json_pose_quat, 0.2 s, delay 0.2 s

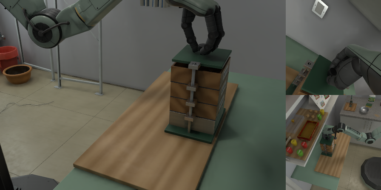R 778 57 251, 16 -4 -99, 95 -25 17, 21, tips 20 34 148, 27 76 150, 5 72 150, -16 69 145. Camera 834 -695 505, -25 84 -48, 96 28 -1
{"arm": {"position": [0.778, 0.057, 0.251], "rotation": [0.065, 0.788, 0.610, 0.051], "gripper": 0.021, "thumb": [0.020, 0.034, 0.148], "index": [0.027, 0.076, 0.150], "middle": [0.005, 0.072, 0.150], "ring": [-0.016, 0.069, 0.145]}}

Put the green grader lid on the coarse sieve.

{"arm": {"position": [0.778, 0.056, 0.240], "rotation": [0.066, 0.788, 0.610, 0.052], "gripper": 0.006, "thumb": [0.021, 0.053, 0.142], "index": [0.026, 0.064, 0.146], "middle": [0.006, 0.065, 0.148], "ring": [-0.016, 0.068, 0.145]}}
